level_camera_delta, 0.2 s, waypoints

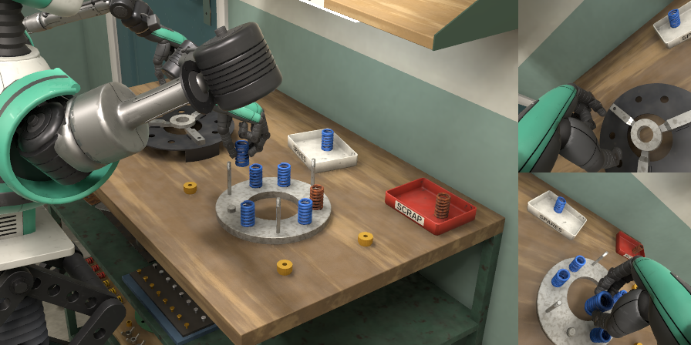R -31 656 1275, 3 100 0, 95 -3 31, 18, tips 14 28 124, 24 62 126, 6 60 124, -10 42 56, -22 42 51. L -194 650 1627, 1 100 0, -83 1 -56, 33, tips 15 -13 124, 15 -80 125, 6 -44 75, -10 -40 67, -22 -39 60. Base. Camera 796, 0 48 87, 100 0 0

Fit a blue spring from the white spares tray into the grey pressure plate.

R480535479498504501485t503518495i498488496m500494498r500500501l500500500 L500500500500500500501t500501500i500500500m501500500r500500499l500500500 B500500500
